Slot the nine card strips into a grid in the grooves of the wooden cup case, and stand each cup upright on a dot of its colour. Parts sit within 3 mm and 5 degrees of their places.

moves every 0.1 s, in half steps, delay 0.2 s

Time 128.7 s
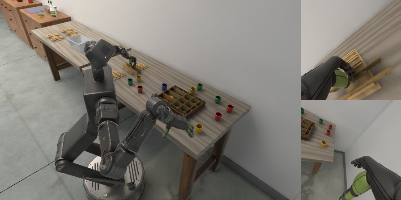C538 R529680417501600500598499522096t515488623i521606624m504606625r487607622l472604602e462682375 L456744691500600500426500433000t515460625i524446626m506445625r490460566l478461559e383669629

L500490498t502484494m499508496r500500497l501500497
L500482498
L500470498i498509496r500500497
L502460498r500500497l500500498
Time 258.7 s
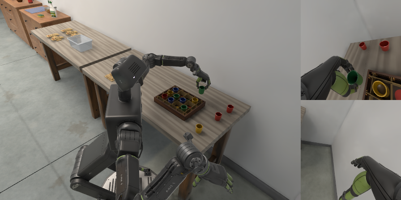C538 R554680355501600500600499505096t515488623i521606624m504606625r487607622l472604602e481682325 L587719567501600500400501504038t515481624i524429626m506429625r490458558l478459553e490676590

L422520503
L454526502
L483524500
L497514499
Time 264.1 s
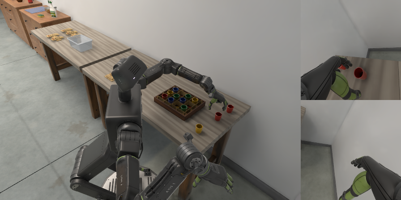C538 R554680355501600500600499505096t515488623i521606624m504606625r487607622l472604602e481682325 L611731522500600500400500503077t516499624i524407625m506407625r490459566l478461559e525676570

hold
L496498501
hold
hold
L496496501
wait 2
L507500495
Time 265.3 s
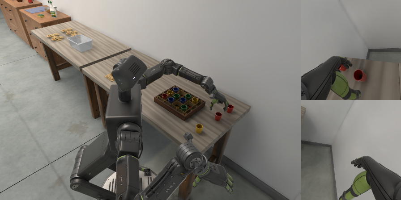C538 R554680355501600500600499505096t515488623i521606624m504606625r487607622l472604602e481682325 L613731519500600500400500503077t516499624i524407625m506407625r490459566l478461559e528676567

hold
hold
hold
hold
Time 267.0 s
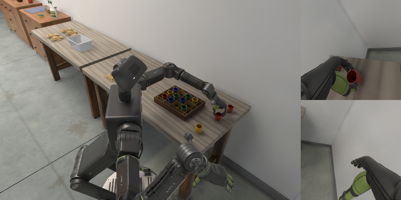C538 R554680355501600500600499505096t515488623i521606624m504606625r487607622l472604602e481682325 L615741518500600500400500503038t515479624i524426625m506426624r490460563l479461557e529681565

Lr500500497l500500498
L498488501l500499498
L498476501
L499456503r499499499l500499499
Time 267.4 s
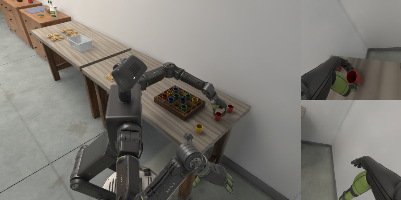C538 R554680355501600500600499505096t515488623i521606624m504606625r487607622l472604602e481682325 L615741518500600500400500503038t515479624i523427625m506426625r491460560l479461554e529681565

L497442503e495472504
L496432501e498468501
L498436501r500499499l500499499e499472498
L498452501e499478498
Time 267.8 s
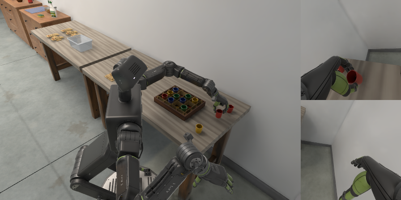C538 R554680355501600500600499505096t515488623i521606624m504606625r487607622l472604602e481682325 L615731518500600500400500503038t515479624i523427625m506426625r490459558l478460553e529676566

L498470501
L498486501
hold
hold
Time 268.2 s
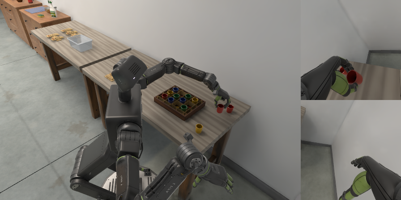C538 R554680355501600500600499505096t515488623i521606624m504606625r487607622l472604602e481682325 L615722518500600500400500503038t515479624i523427625m506426625r490458558l478459552e529672565

L488496509
L476494515
L456488527
L436486536
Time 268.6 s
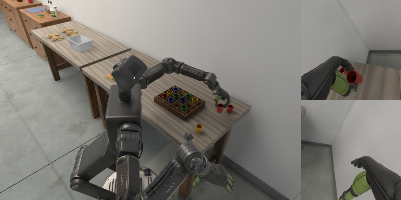C538 R554680355501600500600499505096t515488623i521606624m504606625r487607622l472604602e481682325 L614722519500600500400500503038t515479624i523427625m506426625r490458558l478459552e527672568

L419486547
L410488552
L408490553e417500554
L407496553e410502550
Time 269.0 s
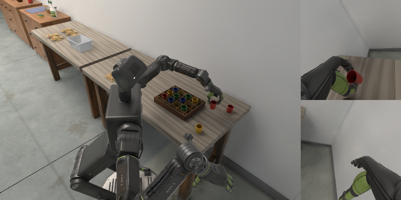C538 R554680355501600500600499505096t515488623i521606624m504606625r487607622l472604602e481682325 L599719527501600500400501503038t515479624i523427625m506426625r490458558l478459552e513673580

L406502551
L408506551499502503500
L420514544
L438526535
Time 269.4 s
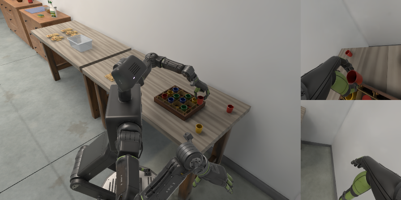C538 R554680355501600500600499505096t515488623i521606624m504606625r487607622l472604602e481682325 L579719539501600500400501503038t515479624i523427625m506426625r490458558l478459552e492675590

L465528521
L486524509
L498514501
hold
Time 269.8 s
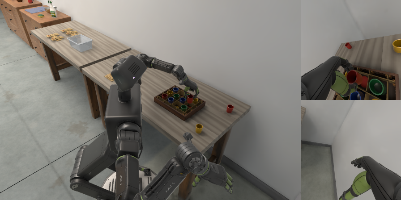C538 R554680355501600500600499505096t515488623i521606624m504606625r487607622l472604602e481682325 L568724545500600499400500504038t515479624i523427625m506426625r490458558l478459552e482678592

hold
hold
hold
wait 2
L503500501
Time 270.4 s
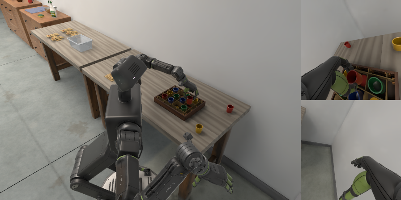C538 R554680355501600500600499505096t515488623i521606624m504606625r487607622l472604602e481682325 L568726545500600500400500504038t515479624i523427625m506426625r490458558l478459552e482678592

hold
hold
hold
L499510498502500499500
L501524497503500501500
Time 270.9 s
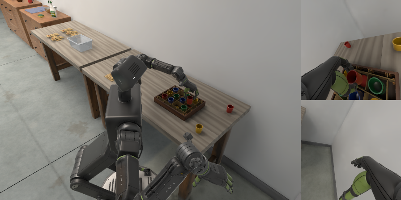C538 R554680355501600500600499505096t515488623i521606624m504606625r487607622l472604602e481682325 L568726545500600500400500504038t515479624i523427625m506426625r490458558l478459552e482678592

L504538499503500501500i500503500m500503499
L502544499
L500540500
L500530500
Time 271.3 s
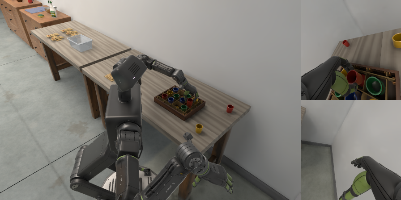C538 R554680355501600500600499505096t515488623i521606624m504606625r487607622l472604602e481682325 L569733545499600501400499504038t515479624i524427625m506426625r490458558l478459552e484679592

L501516502
hold
hold
hold
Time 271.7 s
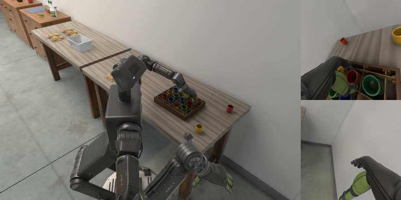C538 R554680355501600500600499505096t515488623i521606624m504606625r487607622l472604602e481682325 L569738545499600501400499504038t515479624i524427626m506427625r490458558l478459552e484680592

Lt500497500i500502500m500501500
L498498501500502500500t500499500i500501500m500501500
Lt500502500i500498500m500498500
L500498500500502500500t500504500i500495500m500496500
Lt500511500i500488500m500489500r500500502l500500502
L500496500500502500500t500518500i500479499m500483500r500502503l500501504
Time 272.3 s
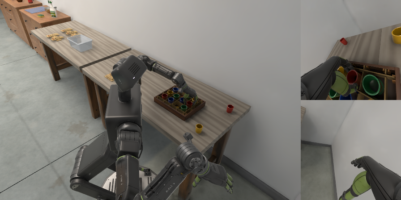C538 R554680355501600500600499505096t515488623i521606624m504606625r487607622l472604602e481682325 L569738545499600501400499505041t515481624i524426626m506425625r490458558l478459552e484680592

L500488500t500515500i500476499m500485500r500501506
L503476497i500476498m500489500r500501505l501502504
L503462490500504500500i500495499m500497500r500500504
L504454482500510500500i500505501l501501503
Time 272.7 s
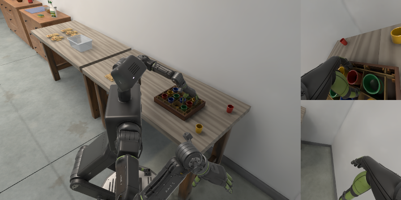C538 R554680355501600500600499505096t515488623i521606624m504606625r487607622l472604602e481682325 L569736545499600501400499506076t515498624i524404625m506408625r490460562l478460556e484680592

L506466470500522500500r500500502
L506482459500532500500i500504501e521488494
L509492454500536500500
L510494452500536500500
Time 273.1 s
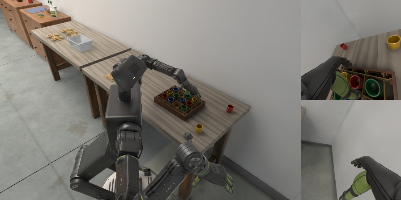C538 R554680355501600500600499505096t515488623i521606624m504606625r487607622l472604602e481682325 L570728539499600502402499518078t515500624i523406625m506407625r490460566l479461559e487678591

L506496451498536501500
L506494451498536501500
L504496452498536501500
L502496452500536500500
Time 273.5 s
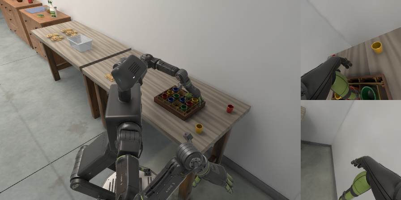C538 R554680355501600500600499505096t515488623i521606624m504606625r487607622l472604602e481682325 L572727529500600501410499544078t515500624i523407626m506407625r490460566l479461559e494677589

L503496454500536500500
L501498455498536501500e531490486
L499500458497536499500e532492484
L499498458499536498500
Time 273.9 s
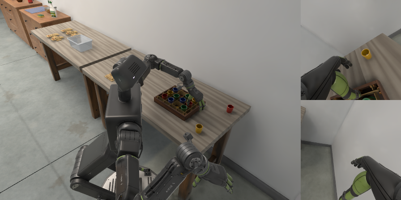C538 R554680355501600500600499505096t515488623i521606624m504606625r487607622l472604602e481682325 L572727518499600501426499567078t515500624i523407626m506407625r490460566l479461559e501676586

L498498460500536500500
L497500463498536501500
L497500463498536501500
L497500463500536500500
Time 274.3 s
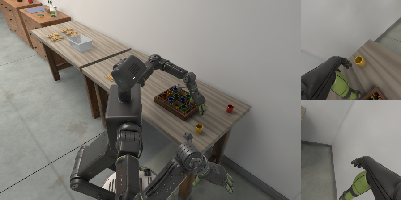C538 R554680355501600500600499505096t515488623i521606624m504606625r487607622l472604602e481682325 L572727509500600501447499585078t515500624i523407626m506407625r490460566l479461559e508676582

L498502465500536500500
L498502467498536501500
L497504467498536501500
L497502469499536498500
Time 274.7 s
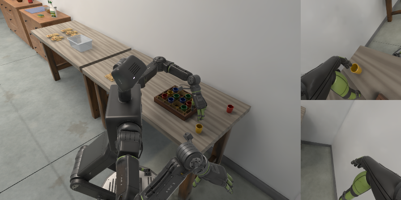C538 R554680355501600500600499505096t515488623i521606624m504606625r487607622l472604602e481682325 L572727500500600501472499596078t515500624i523407626m506407625r490460566l479461559e516678577

L498502477499532498500
L498504484498526501500e522500479
L498510488500516500500e516500486
L499514492500508500500
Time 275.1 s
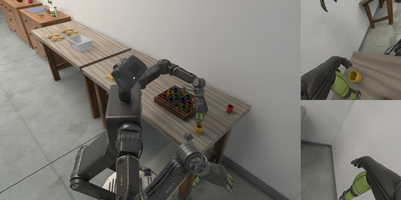C538 R554680355501600500600499505096t515488623i521606624m504606625r487607622l472604602e481682325 L572728494500600500498500600078t515500624i523407626m506407625r490460566l479461559e523679572

L499510496
hold
hold
hold
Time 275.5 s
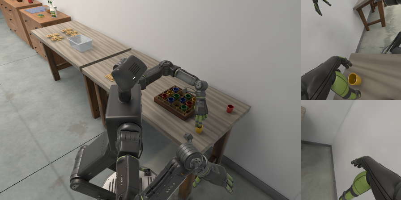C538 R554680355501600500600499505096t515488623i521606624m504606625r487607622l472604602e481682325 L572731492500600500503500600078t515500624i523407626m506407625r490460566l479461559e524680571

hold
L497498503
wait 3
L509498495
L519500489
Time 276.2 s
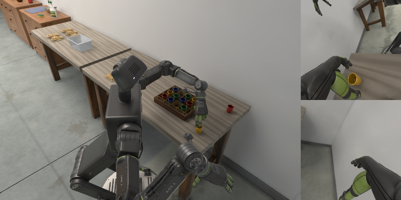C538 R554680355501600500600499505096t515488623i521606624m504606625r487607622l472604602e481682325 L571731492500600500503500600078t515500624i523407626m506407625r490460566l479461559e524680571

L523500487
L521500488
L512500493
hold
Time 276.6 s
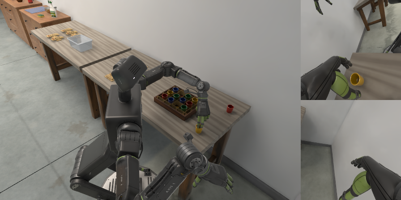C538 R554680355501600500600499505096t515488623i521606624m504606625r487607622l472604602e481682325 L576731490500600500503500600078t515500624i523407626m506407625r490460566l479461559e528681567

hold
hold
L497506503t500488500i500511500m500512500
L499518503
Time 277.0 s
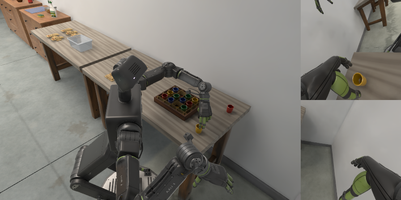C538 R554680355501600500600499505096t515488623i521606624m504606625r487607622l472604602e481682325 L577731489500600500503500600078t515500624i523407626m506407625r490460566l479461559e528681567

L499530504t500488500i500511500m500512500
L497536503501500497500t500490500i500511500m500512500
L497532503t500490500i500512500m500512500
L499522503t500491500i500505500m500505500
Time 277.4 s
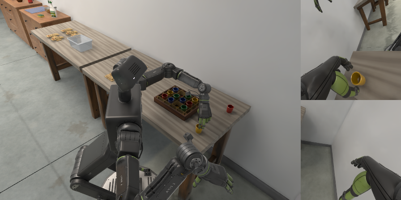C538 R554680355501600500600499505096t515488623i521606624m504606625r487607622l472604602e481682325 L577736489500600500503500600053t515487624i523419626m506420625r490460566l479461559e528684567

L499510503t500498500i500505500m500499500
Li500502499m500501499
Lt501496499i500505499m500504499r500500497l500500498
Lt501496499i500503499m500503499
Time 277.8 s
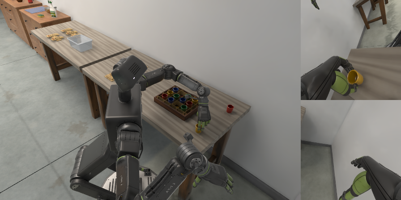C538 R554680355501600500600499505096t515488623i521606624m504606625r487607622l472604602e481682325 L577741489501600500503500600040t514481625i524427626m506426625r490460566l479461559e528685567

Lt501495499i500503500m500503500r500500497l501500497
Lr500500497
Ll501499498
L499490503r500499498l500499498e502488499
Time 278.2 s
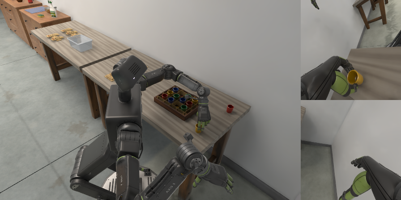C538 R554680355501600500600499505096t515488623i521606624m504606625r487607622l472604602e481682325 L577741489501600500503499600038t515481624i524428626m506428625r490460562l479461556e528685567

L499478503
L498458501
L496440501i499504499r500499499
L496434501l500499499
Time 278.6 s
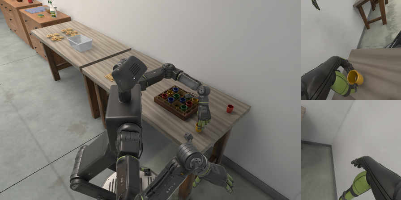C538 R554680355501600500600499505096t515488623i521606624m504606625r487607622l472604602e481682325 L577736489501600501503499600038t515481624i524428626m506428625r490459561l479460555e528682567

L496436501t500495499r500499499
L498452501t501493499i500504499m500502499r499500499
L499470503m500503499r499500498l500500499
L499486503i500505500
